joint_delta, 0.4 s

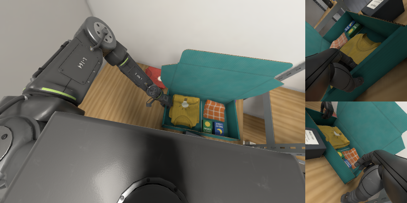R joints 29 126 -121 126 57 43 -4, 108 -434 987, 17 5 -98, 94 30 18, 66, tips 13 0 104, 18 78 106, 3 78 105, -11 78 102, -24 80 90. L joints 90 9 -145 100 -52 -5 132, 363 -32 864, 0 -3 -100, 5 100 -3, 5, tips 13 -32 103, 18 -49 105, 3 -50 104, -10 -49 102, -24 -48 92. Torso joints 844. Base. Camera 111 8 1490, 40 7 -91, 18 -98 0

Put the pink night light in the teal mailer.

R500500500499500500500501t500500500i500500500m500499500r500500500l500500500 L465634559514448590431495t502487495i499508497m500502499r500502499l500501500 B500500500
